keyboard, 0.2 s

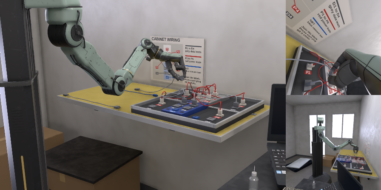R 206 383 1936, 38 87 -31, 91 -30 28, 9, tips 19 37 149, 21 76 151, 8 54 75, -14 51 68. Base. Camera 531, -1 24 97, 100 2 0

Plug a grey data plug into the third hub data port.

> d24 r8 s27 i6 e5 x9
